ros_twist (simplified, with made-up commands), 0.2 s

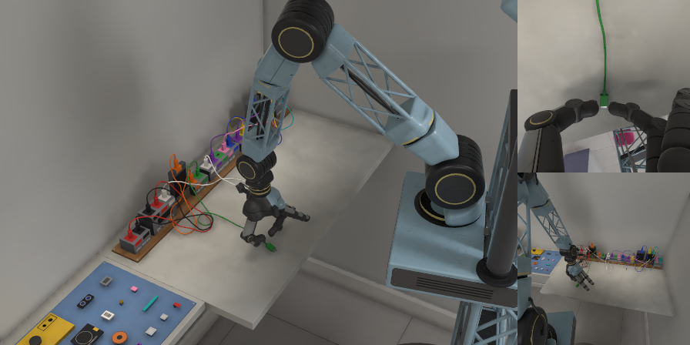R 535 -56 859, -8 -5 -100, -57 -82 9, 14, tips 0 -20 158, 30 122 159, 0 17 160, -30 125 157. Base. Camera 122 1434 2290, 22 -76 -61, -96 -27 -2

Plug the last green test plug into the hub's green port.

twist: {linear: {x: 0.022, y: -0.027, z: -0.043}, angular: {x: 0.08, y: 0.03, z: 0.04}}
gripper: {position: 0.014}
thumb: {thumb_x: 0.000, thumb_y: 0.000, thumb_z: 0.000}
index: {index_x: 0.000, index_y: 0.000, index_z: 0.000}
middle: {middle_x: 0.000, middle_y: 0.000, middle_z: 0.000}
ring: {ring_x: 0.000, ring_y: 0.000, ring_z: 0.000}
cmd_vel: {linear: {x: 0.000, y: 0.000}, angular: {z: 0.00}}
